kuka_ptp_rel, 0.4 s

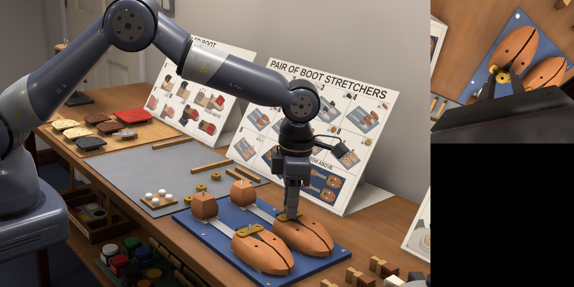R joints 44 58 51 0 72 -5, 487 -420 66, -2 1 -100, -64 -77 0, 33. Torso joints 456. Base. Camera -248 -1079 577, 59 72 -36, 78 -63 2

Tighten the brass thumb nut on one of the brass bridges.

PTP_REL {A1 -0.28, A2 -0.22, A3 0.36, A4 -0.62, A5 -0.59, A6 -47.95}
